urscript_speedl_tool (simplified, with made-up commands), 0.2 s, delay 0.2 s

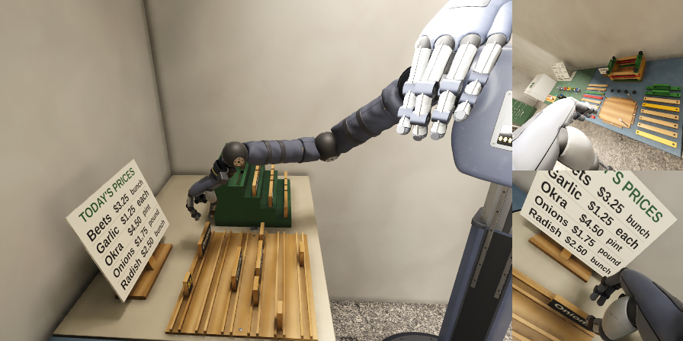R -177 515 819, -1 100 1, -100 -1 8, 22, tips 15 28 125, 24 66 126, 6 65 126, -9 40 65, -21 39 59. L 201 98 361, 0 100 0, 72 0 69, 96, tips 15 12 123, 21 -106 124, 4 -106 125, -13 -107 122, -28 -104 102. Base. Camera 633, -1 41 91, 100 3 0

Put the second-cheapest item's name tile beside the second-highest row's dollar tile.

right: speedl(in_tool([-0.001, 0.004, 0.013, 0.00, 0.00, 0.00]), a=5)
right: rq_move(195)
right: set_thumb([0.000, 0.000, 0.000])
right: set_index([0.000, 0.000, 0.000])
right: set_middle([0.000, 0.000, 0.000])
right: set_ring([0.000, 0.000, 0.000])
right: set_little([0.000, 0.000, 0.000])
left: speedl(in_tool([0.000, 0.000, 0.000, 0.00, 0.00, 0.00]), a=5)
left: rq_move(0)
left: set_thumb([0.000, 0.000, 0.000])
left: set_index([0.000, 0.000, 0.000])
left: set_middle([0.000, 0.000, 0.000])
left: set_ring([0.000, 0.000, 0.000])
left: set_little([0.000, 0.000, 0.000])
set_base([0.000, 0.000, 0.00])
